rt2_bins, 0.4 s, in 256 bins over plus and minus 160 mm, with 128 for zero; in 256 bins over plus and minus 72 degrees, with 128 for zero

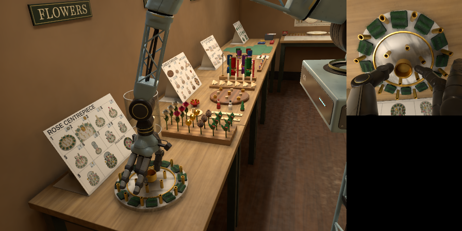R 695 4 69, 0 0 -100, 34 94 0, 53, tips 0 -39 176, 30 122 159, 0 37 178, -30 125 157. Camera 377 817 692, 23 -88 -41, -97 -22 -7

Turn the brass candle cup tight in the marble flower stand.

0 128 126 128 128 129 209 166 128 128 128 128 128 128 128 128 128 128 128 128
